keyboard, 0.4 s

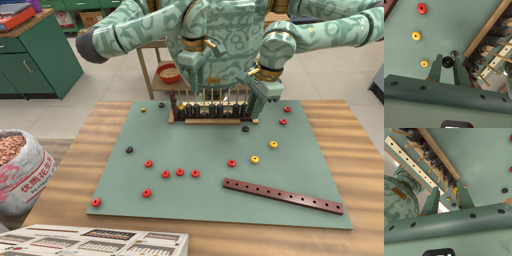R -11 381 550, 0 100 -1, -49 -1 -87, 36. L 150 435 466, -17 98 -5, -27 0 96, 24. Base. Camera 563, -6 73 69, 100 8 0

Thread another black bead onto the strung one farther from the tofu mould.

R> a76 f8 s39 k1 q1 l3 L> a41 r54 w58 x24
